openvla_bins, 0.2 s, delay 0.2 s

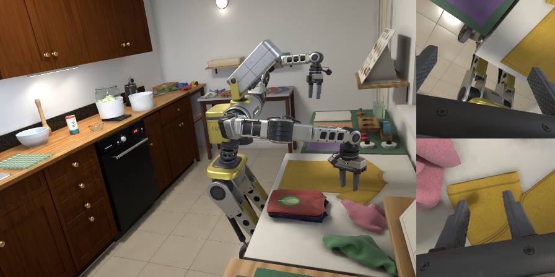R 556 186 1235, 14 94 31, -59 -17 79, 41. L 591 -236 1746, 0 99 17, 3 17 -98, 110. Base. Camera 1501, -14 -94 -31

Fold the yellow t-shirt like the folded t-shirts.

128 128 128 128 128 128 95 115 143 135 112 94 142 255 128 128 128
